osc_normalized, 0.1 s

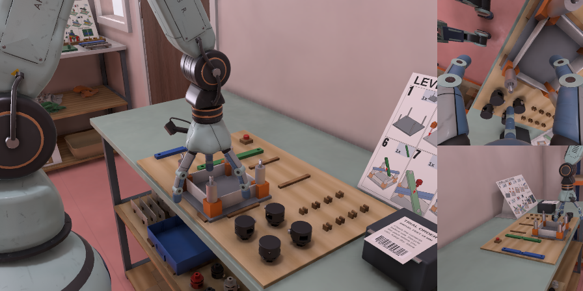R 300 -87 90, 1 1 -100, 96 -27 1, 142, tips 0 -80 147, 69 40 147, -69 40 147. Base. Camera -223 -582 517, 67 60 -42, 66 -75 -3

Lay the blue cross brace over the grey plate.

[0.002, 0.000, 0.064, 0.000, 0.000, -0.050, -0.71, 0.000, 0.000, 0.000, 0.000, 0.000, 0.000, 0.005, -0.006, 0.002, 0.000, 0.000, 0.000]
